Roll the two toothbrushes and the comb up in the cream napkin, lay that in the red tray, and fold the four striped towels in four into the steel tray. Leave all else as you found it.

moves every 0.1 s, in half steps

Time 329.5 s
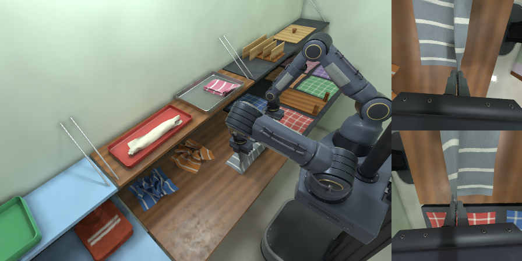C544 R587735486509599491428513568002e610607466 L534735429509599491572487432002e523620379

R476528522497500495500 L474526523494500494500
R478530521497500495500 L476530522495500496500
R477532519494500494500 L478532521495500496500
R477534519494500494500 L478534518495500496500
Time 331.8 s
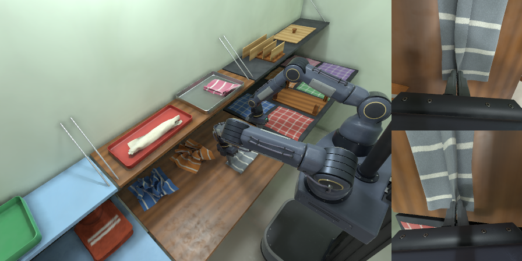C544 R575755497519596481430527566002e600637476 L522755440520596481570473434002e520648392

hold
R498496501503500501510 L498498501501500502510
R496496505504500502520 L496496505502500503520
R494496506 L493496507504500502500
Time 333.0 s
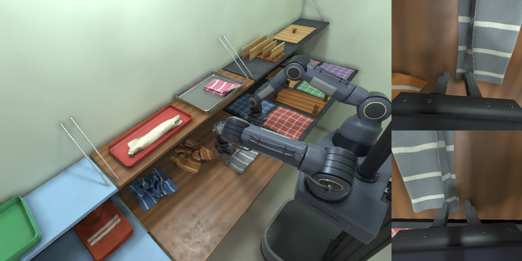C544 R569755503508599493428511568032e600634475 L516755446508599492572489431032e520645392

R489482512508500509500 L489484512508500509500
R489474509507500507500 L489474509508500509500
R493466504507500507503 L494464506507500507503
R501456497506500506500e507460484 L502454499506500506500
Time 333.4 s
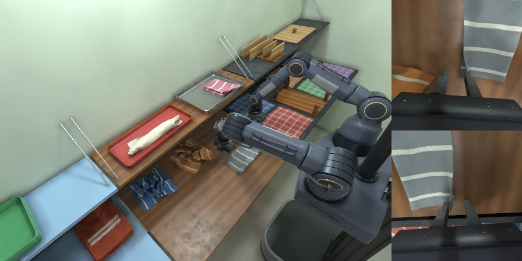C544 R567750504503600497428504569032e601629474 L514750448503600497572496431032e520640391

R511448491503500505504e511452484 L509448492505500504504
R520440483502500503500 L520440483504500502500
R525438480502500503500 L526438477502500503500
R520458483 L520458483
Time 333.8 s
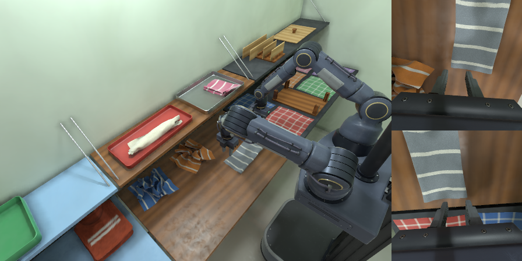C544 R571737501500600500427500569036e605617470 L517737444500600500572500431036e521628386

hold
R502498499
hold
R498502501501500502500 L500502500
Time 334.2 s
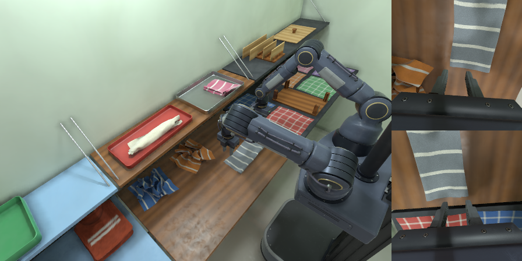C544 R571737501500600500427500569036e606615470 L518737444500600500572500431036e522626385

R482520516505500504500 L487520513505500504500
R464540532507500507500 L471540525507500507500
R454550540508500509500 L465550531507500507500
R461546536509500511500 L470546528507500507500
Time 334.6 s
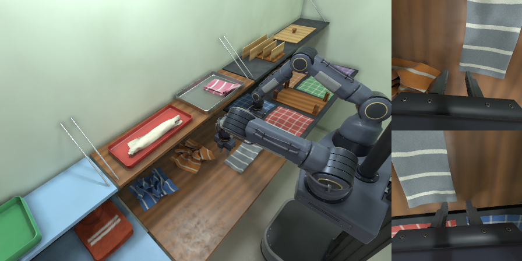C544 R564745507495600504428494569036e603622472 L512745449496600504572505431036e521632389

R472540527511500510500 L478540521508500509500
R481534519511500510500 L485534514508500509500
R489528509 L494528509506500506500
R497528502 L499526503
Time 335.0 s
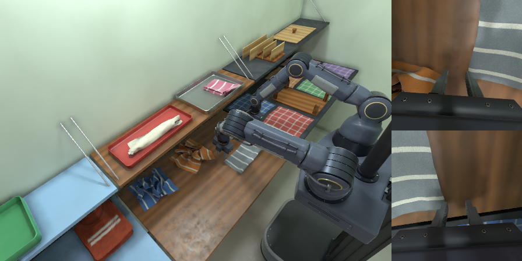C544 R560752511490599510428486568036e601630474 L509752452492599508572512431036e521638392

R501526502 L500524500
R501522502 L500522500e497524502
R500514500 L502516499e496522500
R501510497 L502510499
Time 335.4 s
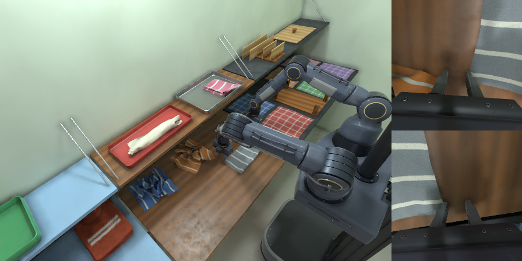C544 R560756511490599510428486568036e600634475 L509757452492599508572512431036e521642393

L502502499
R505502497 L503502498
R509502492 L506500494
R511502488 L507500493
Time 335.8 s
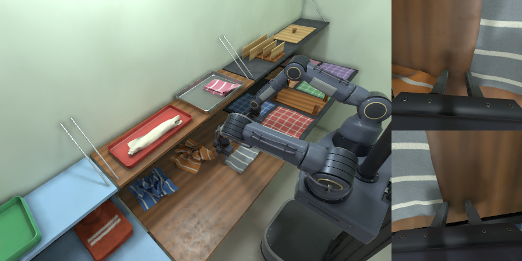C544 R561757510490599510428486568036e600634475 L509757452492599508572512431036e521642393

R515502486 L509500492
R517502485 L509500492
hold
L505500497
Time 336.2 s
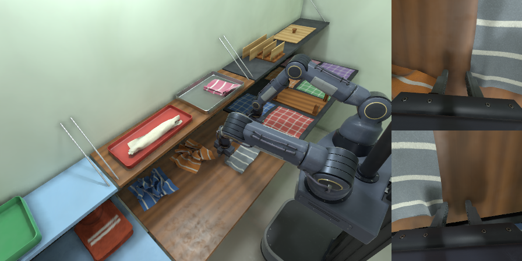C544 R563757508490599510428486568036e600632474 L511757451492599508572512431036e521641392

R503502498
hold
R503500498500502500500 L502498499
R505492497500504500500 L503490498500502500500
R505482497497506499500 L506482499500506500500
R508476497497506499500 L506476499499508498500
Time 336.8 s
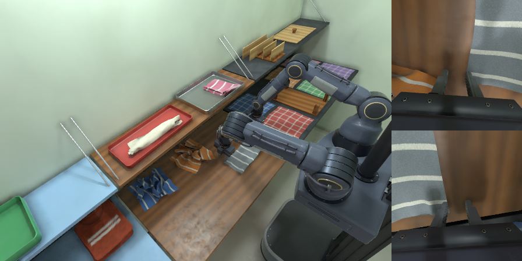C544 R563755508491599509430487570036e600631474 L511755451492599508571512430036e521640392

R510478496499508498500 L510478501499510498500
R510482494496518498500 L514482503498516497500
R512484493494526499500 L519486507496526498500
R519484488493530500500 L526488512495530496500
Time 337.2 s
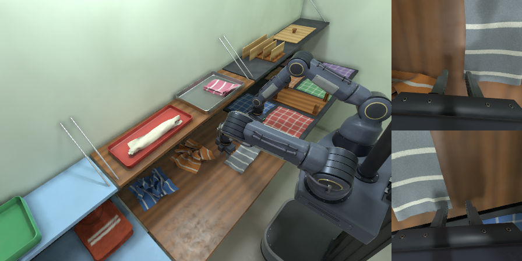C544 R565751507492599508438489578036e601627473 L513752451495600507562509422036e521638391

R523486483492532498500e497488488 L533486519497532495500
R524486482492532498500 L541488524497532495500
R526486481493532497500 L546490528498532497500
R529488479493530497500 L551490532496532498500
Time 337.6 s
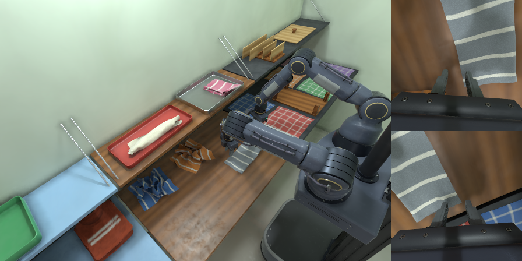C544 R570749504495600504457494590036e601624470 L521750456499600505543505410036e522639393

R531490478492530498500 L550490535498532497500
R528492478493532500500 L551492536497532495500
R527492479493532500500 L549494537497532495500
R524494478492532498500 L552496538495532496500
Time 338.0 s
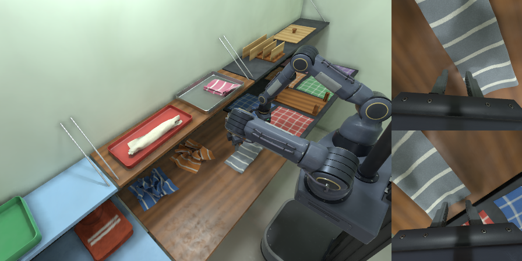C544 R575747499496600499479500598036e603620469 L531748464503600503521502402036e525642400

R524494482492530498500 L547496537497530495500
R522498482496532500500 L547498537497530495500
R518500484501532502500 L544498536499532494500
R515500483502532503500 L544498536499532494500e519532531
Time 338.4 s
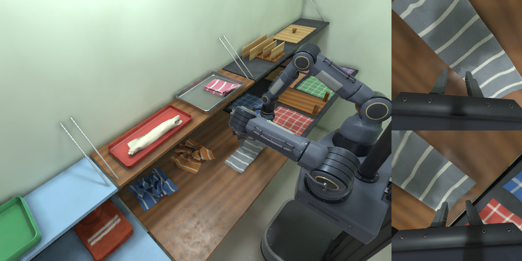C544 R579747496495600497501503600036e603618469 L541748471507600499499499400036e529646407

R514500482502532503500 L542500537499532494500e523534533
R514500482502532503500 L543502539500532496500e527534535
R513502483504532502500 L543502539500532496500
R510502482505532504500 L543500539499532494500
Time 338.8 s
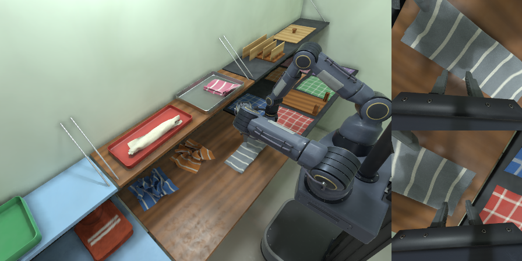C544 R582747492493600501524501597036e603616467 L549748479511599496476498403036e534652413

R512504481503532505500 L544502541499532494500
R510504482502530503500 L545502542499530494500
R510506482502532503500 L545504542499530494500
R507508481502532503500 L545504542499532494500
